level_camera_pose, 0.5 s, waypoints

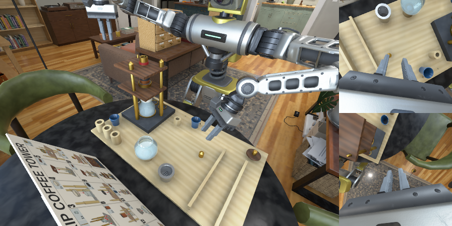R -267 192 747, 0 100 0, -100 0 -3, 17. L 155 419 397, -43 90 -10, -23 -1 97, 35. Base. Camera 1296, 2 64 77, 100 -4 0
R433548437500600500400500497017 L539605349457590490477499597035 B500500500

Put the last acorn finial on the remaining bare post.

L541619345451587490481500598035
